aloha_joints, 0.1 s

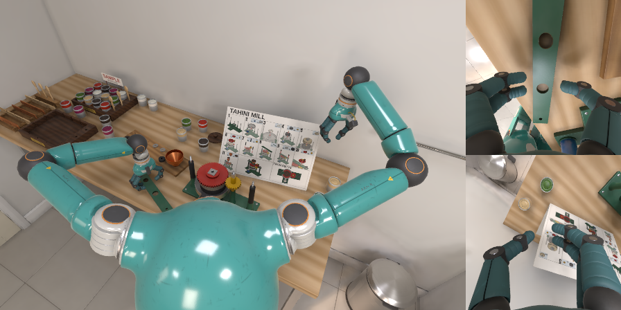R joints 103 99 -64 93 109 -112 -76, 399 -450 312, 0 0 -100, -15 99 0, 27, tips 0 -23 146, 12 21 146, -12 22 147. L joints 85 79 -80 119 -90 76 6, 406 269 43, 1 0 -100, 60 -80 0, 48, tips 0 33 130, 12 -32 131, -12 -32 131. Torso joints 468. Base. Camera -296 -36 926, 70 -5 -71, -4 -100 3
[1.489, 1.383, -1.390, 2.075, -1.574, 1.320, 0.103, 0.38, 0.000, 0.033, 0.130, 0.012, -0.032, 0.131, -0.012, -0.032, 0.131, 1.798, 1.721, -1.123, 1.616, 1.899, -1.948, -1.331, 0.22, 0.000, -0.023, 0.146, 0.012, 0.021, 0.146, -0.012, 0.022, 0.147, 0.468, 0.000, 0.000, 0.000]

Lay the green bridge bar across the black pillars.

[1.486, 1.381, -1.391, 2.075, -1.578, 1.318, 0.102, 0.38, 0.000, 0.033, 0.130, 0.012, -0.032, 0.131, -0.012, -0.032, 0.131, 1.798, 1.720, -1.123, 1.616, 1.899, -1.948, -1.331, 0.22, 0.000, -0.023, 0.146, 0.012, 0.021, 0.146, -0.012, 0.022, 0.147, 0.468, 0.000, 0.000, 0.000]
